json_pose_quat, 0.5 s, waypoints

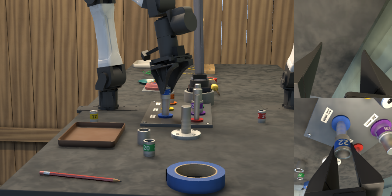R 221 -119 90, 19 17 -97, -64 77 1, 28. L 397 296 112, -1 -1 -100, -3 100 -1, 75. Camera 1617 -162 349, -98 -1 -20, -1 100 0
{"right": {"position": [0.221, -0.119, 0.090], "rotation": [0.119, -0.336, 0.933, 0.047], "gripper": 0.028}, "left": {"position": [0.397, 0.296, 0.112], "rotation": [0.005, 0.015, -1.000, 0.004], "gripper": 0.075}}

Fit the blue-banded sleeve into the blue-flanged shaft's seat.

{"right": {"position": [0.221, -0.119, 0.042], "rotation": [0.120, -0.333, 0.934, 0.046], "gripper": 0.018}}
